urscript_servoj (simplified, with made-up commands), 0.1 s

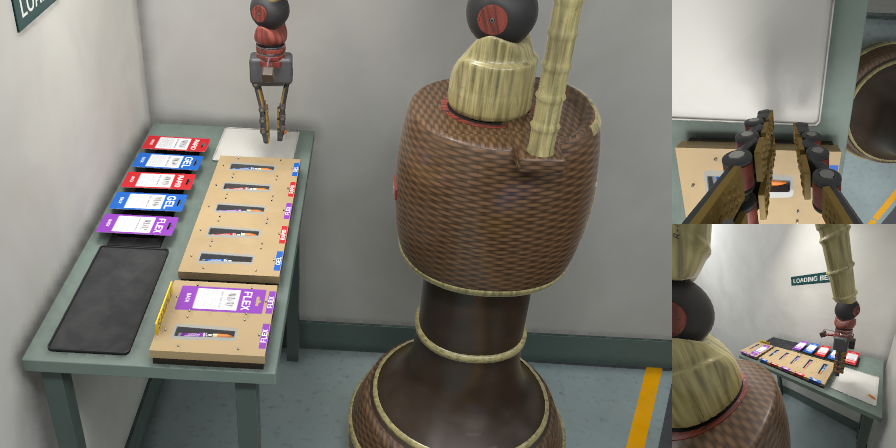R joints 25 20 39 99 4 24 59, 468 -198 78, -1 4 -100, -100 -4 1, 17. Torso joints 237. Camera 339 1397 871, -1 -84 -54, -100 -1 3
servoj([0.4434, 0.3417, 0.6843, 1.7246, 0.0696, 0.4143, 1.0264])
rq_move(222)
set_torso([0.237])

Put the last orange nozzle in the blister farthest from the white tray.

servoj([0.5269, 0.3674, 0.6705, 1.6878, -0.0374, 0.4118, 1.2904])
